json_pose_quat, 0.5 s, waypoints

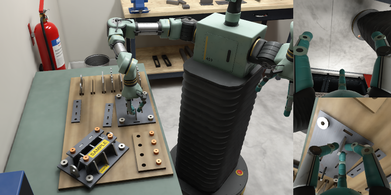R 473 -204 919, -3 9 -100, 76 -65 -8, 17, tips 0 -18 146, 13 9 145, -13 8 146. L 334 361 1186, 0 0 -100, 0 -100 0, 142, tips 0 82 147, 71 -41 147, -71 -41 147. Base. Camera 1208 510 1753, -61 -53 -60, -65 76 -1
{"right": {"position": [0.473, -0.204, 0.919], "rotation": [0.049, -0.907, -0.418, -0.004], "gripper": 0.017, "thumb": [0.000, -0.018, 0.146], "index": [0.013, 0.009, 0.145], "middle": [-0.013, 0.008, 0.146]}, "left": {"position": [0.334, 0.361, 1.186], "rotation": [0.000, -1.000, 0.000, 0.001], "gripper": 0.142, "thumb": [0.000, 0.082, 0.147], "index": [0.071, -0.041, 0.147], "middle": [-0.071, -0.041, 0.147]}, "base": [0.000, 0.000, 0.000]}

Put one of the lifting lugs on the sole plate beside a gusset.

{"right": {"position": [0.468, -0.262, 0.982], "rotation": [0.046, -0.968, -0.247, -0.011], "gripper": 0.021, "thumb": [0.000, -0.019, 0.146], "index": [0.016, 0.010, 0.146], "middle": [-0.016, 0.009, 0.147]}, "left": {"position": [0.333, 0.361, 1.186], "rotation": [0.000, -1.000, 0.000, 0.000]}}
